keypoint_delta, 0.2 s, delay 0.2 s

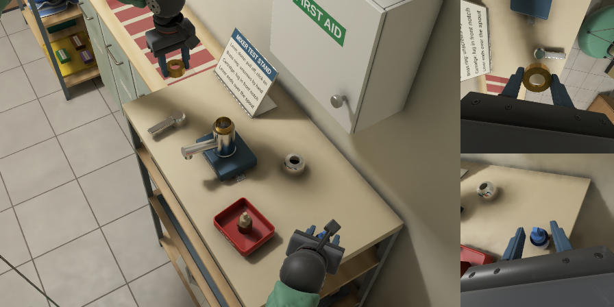R 199 1039 564, 35 59 72, 90 0 -43, 47. L -150 884 958, 0 100 0, -87 0 -49, 48. Base. Camera 1090, -1 79 61, 100 1 0

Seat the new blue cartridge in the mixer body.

R500500500542500480458501521 L500500500509500506492500496 B500500500
